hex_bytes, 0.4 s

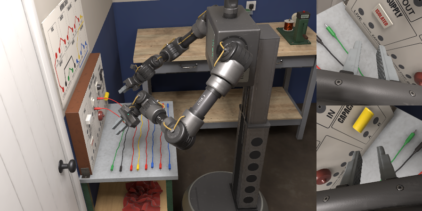R -255 951 1638, -73 66 19, 53 36 77, 27. L -254 952 1268, -72 66 -20, -53 -35 77, 27. Base. Camera 1128, -3 54 84, 100 5 0

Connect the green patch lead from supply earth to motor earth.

839A40A284858CC8ACC1F8345E6A48B798CC74FC20800800800
